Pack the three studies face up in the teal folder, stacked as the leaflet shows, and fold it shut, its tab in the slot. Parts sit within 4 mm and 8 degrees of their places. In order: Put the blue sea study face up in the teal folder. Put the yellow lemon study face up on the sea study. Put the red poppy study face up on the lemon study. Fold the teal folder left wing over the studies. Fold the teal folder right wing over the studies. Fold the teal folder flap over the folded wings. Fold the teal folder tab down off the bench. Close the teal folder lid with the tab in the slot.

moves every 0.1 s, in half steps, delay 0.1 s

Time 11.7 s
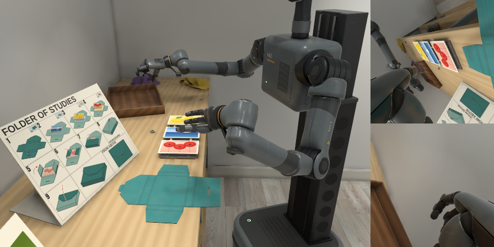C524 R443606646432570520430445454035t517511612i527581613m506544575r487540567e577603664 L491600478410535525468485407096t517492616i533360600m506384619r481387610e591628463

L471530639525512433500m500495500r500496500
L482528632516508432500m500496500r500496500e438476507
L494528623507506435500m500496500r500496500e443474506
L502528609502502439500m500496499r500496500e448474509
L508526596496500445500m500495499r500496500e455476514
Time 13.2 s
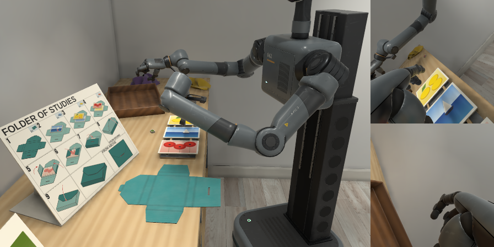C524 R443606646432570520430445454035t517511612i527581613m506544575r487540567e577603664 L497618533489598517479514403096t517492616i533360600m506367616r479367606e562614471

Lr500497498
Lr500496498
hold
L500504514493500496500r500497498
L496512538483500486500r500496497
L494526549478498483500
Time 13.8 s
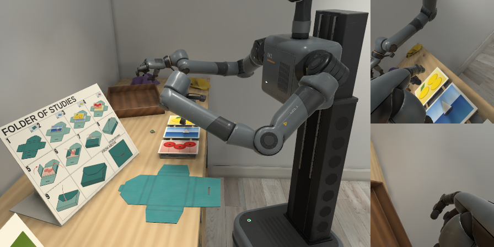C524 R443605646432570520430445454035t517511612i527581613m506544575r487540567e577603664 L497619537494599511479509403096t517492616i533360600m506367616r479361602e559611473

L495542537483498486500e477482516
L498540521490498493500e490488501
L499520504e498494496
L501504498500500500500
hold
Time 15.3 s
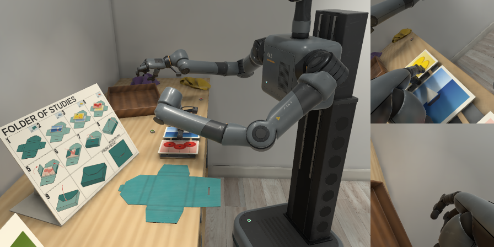C524 R443606646432570520430445454035t517511612i527581613m506544575r487540567e577603664 L493639541500600502482502402096t517492616i533360600m506367616r478359600e557611475

Lm500508504
Lm500510505
Lm500510505
Lm500510504
Lm500510504
hold
Lt500498500
hold
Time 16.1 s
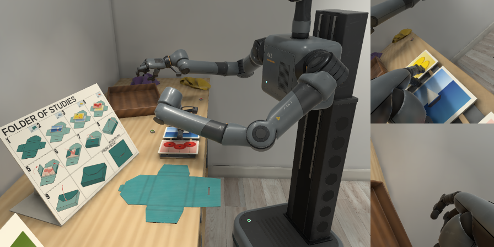C524 R443606646432570520430445454035t517511612i527581613m506544575r487540567e577603664 L493639541500600502481502402096t517493616i533360600m506376621r478359600e557611475

Lt500497500
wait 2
L499478497
L498456492500496500500
L499454466500482500500
L501468433500468500500e530512455
L499484411500456500500e547522447
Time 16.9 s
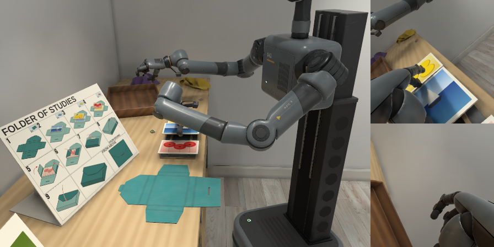C524 R443606647432570520430445454035t517511612i527581613m506544575r487540567e577603664 L493631534500600502494502400096t517494616i533360600m506377622r478359600e559611470

L498496401500450500500
L499498399500450500500
L498498398502450501500
L498500398502452501500
L499502399500452500500e555510464
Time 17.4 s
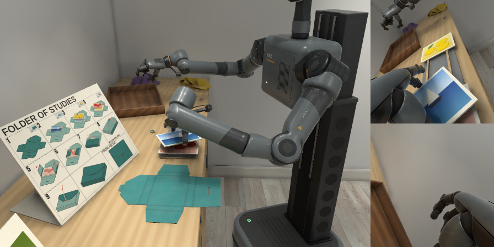C524 R443606646432570520430445454035t517511612i527581613m506544575r487540567e577603664 L492630508499600503537503407096t517494616i533360600m506377622r478359600e575615454

L497502400500450500500
L494504400500448500500
L493506397498448499500
L493506397498448499500
L492506399499448502500
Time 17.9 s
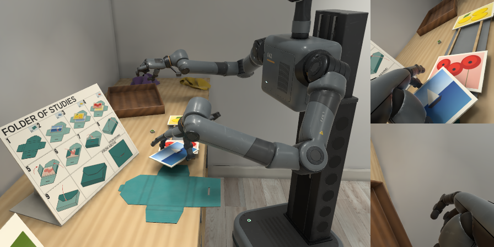C524 R443606646432570520430445454035t517511612i527581613m506544575r487540567e577603664 L490631480498600502577503436096t517494616i533360600m506377622r478359600e588616446

L491506398499448502500
L492504399499448502500e524500489
L492504406498452499500
L494504443498470499500
L498502482
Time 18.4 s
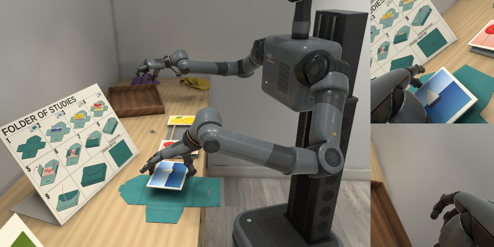C524 R443606646432570520430445454035t517511612i527581613m506544575r487540567e577603664 L488633454498600501597503478096t517494616i533360600m506377622r478359600e594615443

L500500500
hold
L502502501
L504522501
L506542499
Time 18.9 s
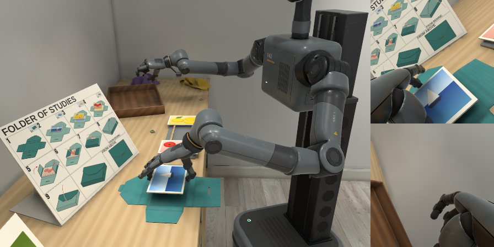C524 R443606646432570520430445454035t517511612i527581613m506544575r487540567e577603664 L488634453497600500598503479096t517494616i533360600m506377622r478359600e595615443

L503538499
L502524501
L502512501
hold
hold
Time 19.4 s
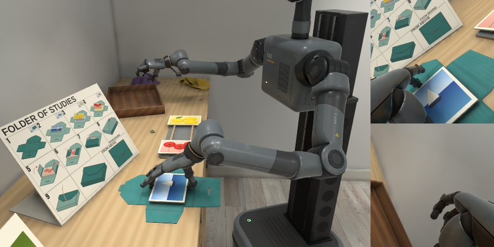C524 R443606646432570520430445454035t517511612i527581613m506544575r487540567e577603664 L489641453497600500598503479096t517494616i533360600m506377622r478359600e597617444

Lt500500501m500492496
Lt500500501m500490495
Lt500500499m500490495
Lt500500499m500496498
Lm500501501
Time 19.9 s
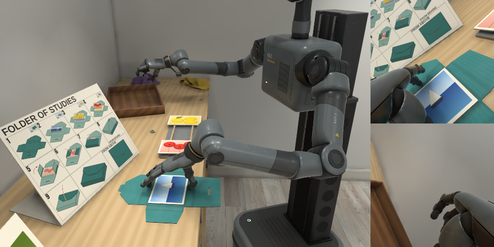C524 R443606646432570520430445454035t517511612i527581613m506544575r487540567e577603664 L489641453498600500598502479096t517494616i533360600m506367617r478359600e597617444

Lm500504502
hold
Lm500502501
hold
hold
L500470500
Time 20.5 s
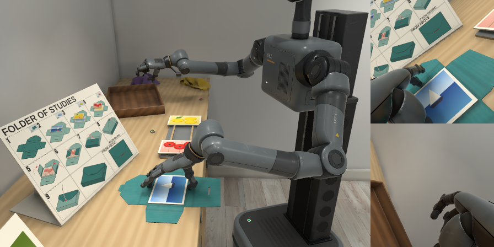C524 R443606646432570520430445454035t517511612i527581613m506544575r487540567e577603664 L489641453498600500598502479096t517494615i533360600m506371619r478359600e597617444

L499442504502502501500
L500436522502508501500
L504450545500518500500m500499500
L505470575500528500500
L507492595500536500500
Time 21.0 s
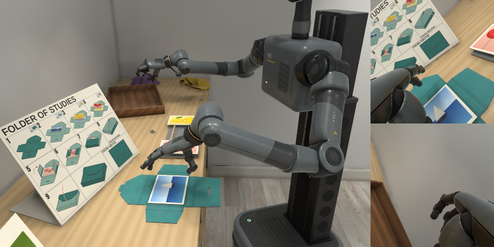C524 R443606646432570520430445454035t517511612i527581613m506544575r487540567e577603664 L489628463497600501594503466096t517494615i533360600m506370619r478359600e593614443

L507500603500538500500
L508500604500538500500
L508500604502540501500
L507500605503540499500
L508500604503538499500e462508532
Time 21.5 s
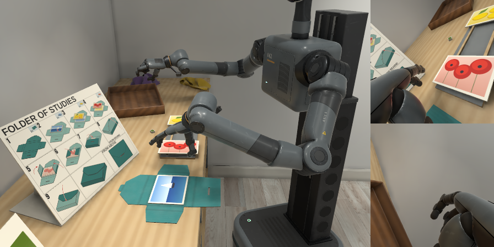C524 R443606646432570520430445454035t517511612i527581613m506544575r487540567e577603664 L492628491497600502575504434096t517494615i533360600m506370619r478359600e585616449

L508500604502538501500e461508537
L507500603502538501500
L507502603500538500500
L507502603500538500500
L504502603500538500500
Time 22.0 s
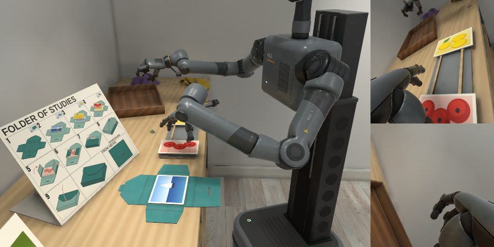C524 R443606646432570520430445454035t517511612i527581613m506544575r487540567e577603664 L494628520498600503546504412096t517494615i533360600m506370619r478359600e573617459

L504502603502538501500
L504502603503536499500
L504502603501538498500e451490564
L505502601500538500500e453484565
L506500604502538501500e447464551
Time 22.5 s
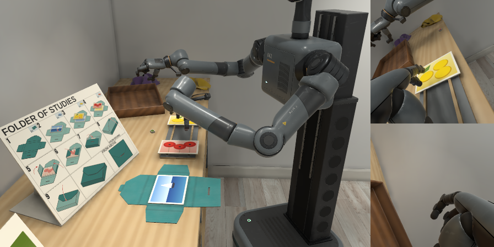C524 R443606646432570520430445454035t517511612i527581613m506544575r487540567e577603664 L495629549500600504511504401096t517494615i533360600m506370619r478359600e559613475

L504500603502536501500e442446541
L502502602500536500500e444440549
L502502595500534500500e455450564
R500500500 L502502559502520501500
L501500517502506501500
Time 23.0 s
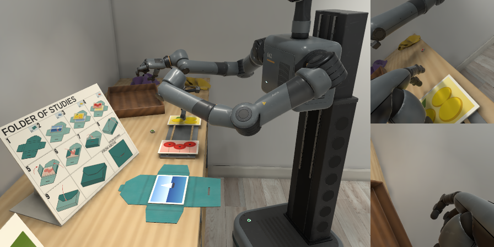C524 R442606647432570520430445454035t517511612i527581613m506544575r487540567e577603664 L497630574501600503481504402096t517494615i533360600m506370619r478359600e547600489

hold
hold
L500500500
hold
hold
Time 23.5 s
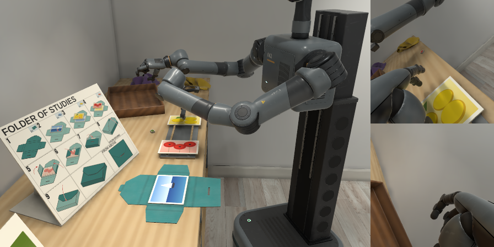C524 R442606646432570520430445454035t517511612i527581613m506544575r487540567e577603664 L497629574501600504481504402096t517494615i533360600m506370619r478359600e547600489

L500500500
hold
hold
hold
L498522499
L495542497500498500500
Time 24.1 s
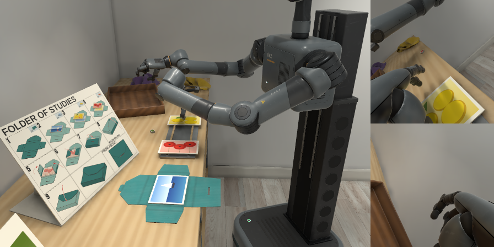C524 R443606646432570520430445454035t517511612i527581613m506544575r487540567e577603664 L497630574501600504481504402096t517494615i533360600m506370619r478359600e547601489

L497540498
L498526499
L500520500
L500518500
L500512500
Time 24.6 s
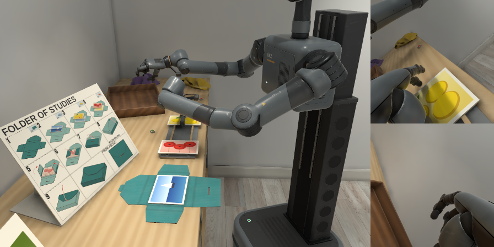C524 R443606646432570520430445454035t517511612i527581613m506544575r487540567e577603664 L496639574501600504482504402096t517494615i533360600m506370619r478359600e549603489

hold
Lt500500501
hold
Lm500506502
L501504498m500510505
Lm500510505
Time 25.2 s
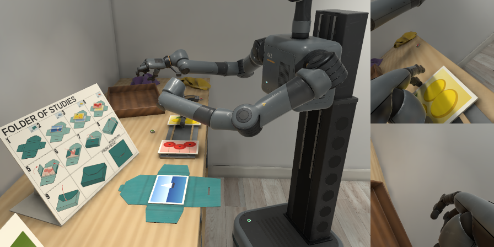C524 R443606646432570520430445454035t517511612i527581613m506544575r487540567e577603664 L496639574501600504482504402096t517494616i533360600m506375621r478359600e549603489

Lm500510504
Lm500510504
hold
hold
Lt500498500m500507502
Lm500506502
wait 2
L499480497
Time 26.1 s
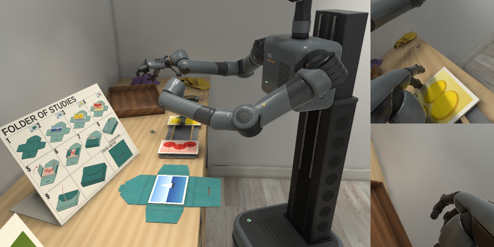C524 R443606646432570520430445454035t517511612i527581613m506544575r487540567e577603664 L496639574501600505482505402096t517496615i533360600m506379623r478359600e549603489

L498458492498498499500
L499454468500488500500
L500464438500478500500
L499480413500470500500
L497494402500464500500
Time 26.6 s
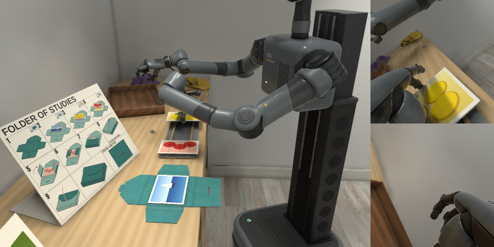C524 R443606646432570520430445454035t517511612i527581613m506544575r487540567e577603664 L496630565500600504493504400096t517497615i533360600m506380623r478359600e551604477

L495500399500462500500
L497500400500464500500
L498500398500464500500
L498500398501464498500
L498500398499464497500
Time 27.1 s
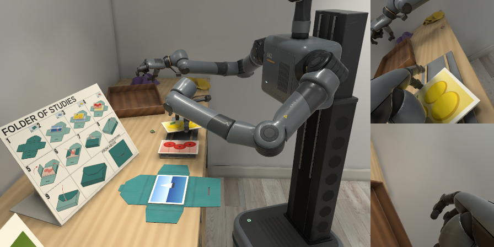C524 R443606646432570520430445454035t517511612i527581613m506544575r487540567e577603664 L494630536498600504529505404096t517497615i533360600m506380623r478359600e565607456

L495500399498462499500
L495500399500462500500
L496502397500464500500
L495504399498464499500
L492504399498462499500
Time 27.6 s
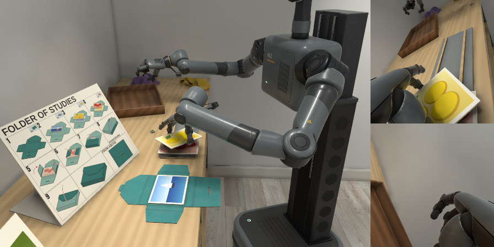C524 R443606646432570520430445454035t517511612i527581613m506544575r487540567e577603664 L493630508498600504560504420096t517497615i533360600m506380623r478359600e580605442

L494504400500462500500
L492504399499462502500
L494506400499464502500
L492506399500464500500
L492506399498462499500
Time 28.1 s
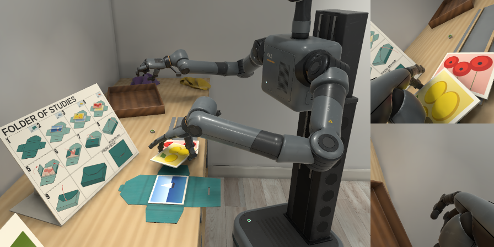C524 R443606646432570520430445454035t517511612i527581613m506544575r487540567e577603664 L490632477496600503587505450096t517497615i533360600m506380623r478359600e592602434

L492504399498462499500
L492504399500462500500
L493506405499464502500
L497504443499478502500
hold
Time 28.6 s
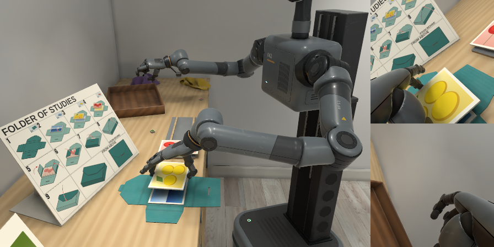C524 R443606646432570520430445454035t517511612i527581613m506544575r487540567e577603664 L488633453496600501598504479096t517497615i533360600m506380623r478359600e598599431

L500498500
L499498502498502499500
hold
hold
hold
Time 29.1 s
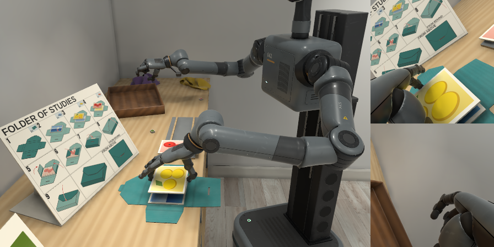C524 R443606646432570520430445454035t517511612i527581613m506544575r487540567e577603664 L488633453496600501598504479096t517497615i533360600m506380623r478359600e598599431

L502500501
L500512500
L498530499
L498538499
L499528497
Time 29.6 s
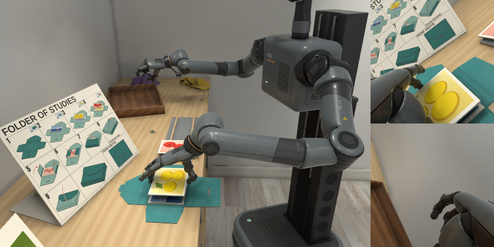C524 R443606646432570520430445454035t517511612i527581613m506544575r487540567e577603664 L488637453496600501598504479096t517497615i533360600m506380623r478359600e598601432

L500516500
L502506501
hold
hold
hold
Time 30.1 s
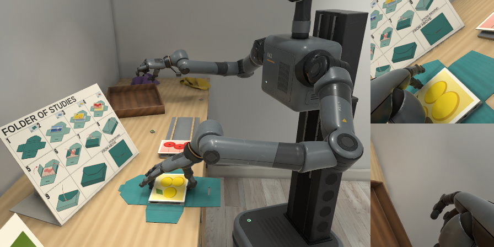C524 R443606646432570520430445454035t517511612i527581613m506544575r487540567e577603664 L488640452496600501598504479096t517497615i533360600m506380623r478359600e599602432

hold
hold
L501500498
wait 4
Lt500501500m500491496
Lt500501500m500490495
Lt500499500m500490495
Lt500499500
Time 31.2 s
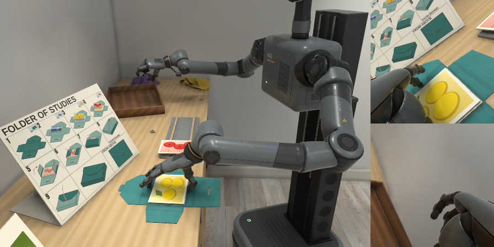C524 R443606646432570520430445454035t517511612i527581613m506544575r487540567e577603664 L488641452496600501598504479096t517497615i533360600m506371619r478359600e599602432

Lm500499500
Lm500502501
hold
hold
Lm500501500
Lt500501500
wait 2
L500472500
L501444503500502500500
L502438518500516500500
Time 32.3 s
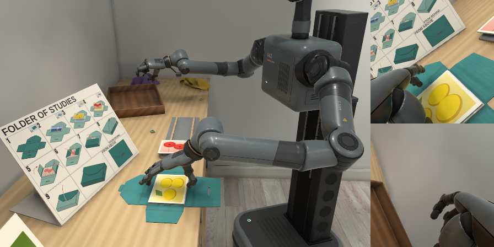C524 R443606646432570520430445454035t517511612i527581613m506544575r487540567e577603664 L488635453496600501598504479096t517497615i533360600m506372619r478359601e598600431

L504448538500532500500
L503472564501550498500
L504492584501566498500e458518520
L506500593500574500500
L507500595500574500500
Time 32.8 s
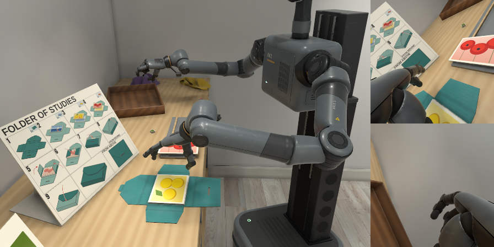C524 R443606646432570520430445454035t517511612i527581613m506544575r487540567e577603664 L489628471497600502575504434096t517497615i533360600m506372619r478359601e589601434

L503500593501574498500
L502502595501574498500
L498504597501574498500
L498504597500574500500
L498502597500574500500
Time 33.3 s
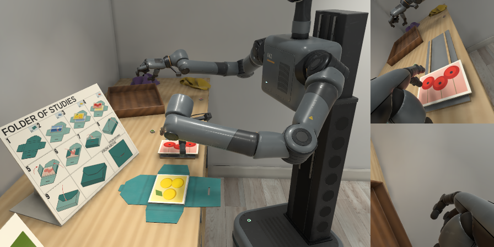C524 R443606646432570520430445454035t517511612i527581613m506544575r487540567e577603664 L490628498499600504513504401096t517497615i533360600m506372619r478359601e569601446

L500502591500568500500
L500502555500540500500
L500500519
hold
L502500497500500500500
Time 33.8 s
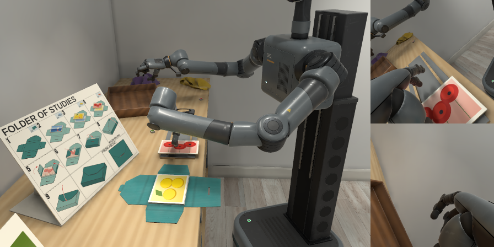C524 R443606646432570520430445454035t517511612i527581613m506544575r487540567e577603664 L490629510501600504481504402096t517497615i533360600m506372619r478359601e559599454

hold
L499504502
L500524500500498500500
L504544498e513524506
L504542498
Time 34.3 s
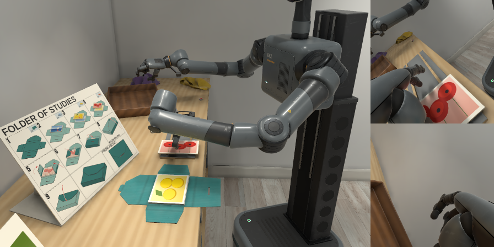C524 R443606646432570520430445454035t517511612i527581613m506544575r487540567e577603664 L490634510501600504481504402096t517497615i533360600m506372619r478359601e560601455

L500526500
L500520500
L500520500
L500512500
hold
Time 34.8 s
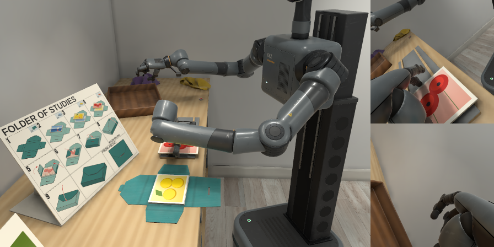C524 R443606646432570520430445454035t517511612i527581613m506544575r487540567e577603664 L490639510501600504481504402096t517498615i533360600m506372619r478359601e561603456

hold
Lm500508503
Lm500510504
Lm500510504
Lm500510504
Lt500499500m500510503
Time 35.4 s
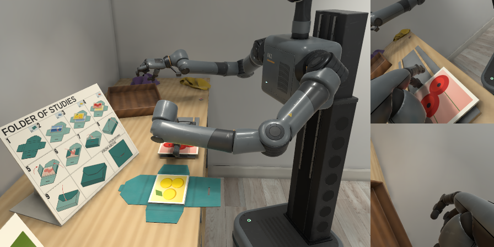C524 R443606646432570520430445454035t517511612i527581613m506544575r487540567e577603664 L490639510501600504481504402096t517498615i533360600m506380622r478359601e561603456

Lm500510503
Lm500508503
Lt500498500
Lm500507502
Lm500507502
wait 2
L499478497498498499500
L499454490500494500500
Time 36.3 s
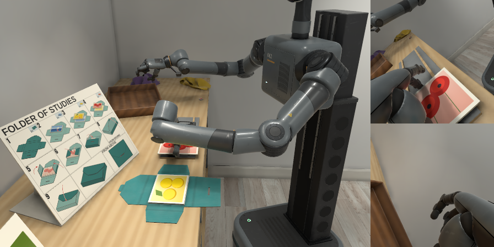C524 R443606646432570520430445454035t517511612i527581613m506544575r487540567e577603664 L490638510501600504482504402096t517499615i533360600m506382623r478359601e561603456

L500454464500472500500t500496500m500505502
L501470436500450500500
L502486417502438501500
L501494412502434501500
L501500412500432500500e574508457
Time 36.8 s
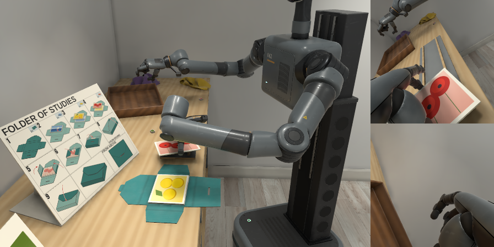C524 R443605646432570520430445454035t517511612i527581613m506544575r487540567e577603664 L490630490498600505533505406096t517499615i533360600m506382623r478359600e574602443

L499500413500432500500
L497504414500432500500
L495508413499432502500
L494508415499432502500
L493508416499434502500
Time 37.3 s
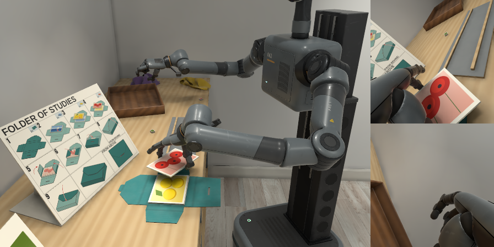C524 R443606646432570520430445454035t517511612i527581613m506544575r487540567e577603664 L489632469496600503580505441096t517499615i533360600m506382623r478359601e592602434

L494508415500434500500
L495506420500436500500
L498504453499462502500
L498502484499488502500
hold
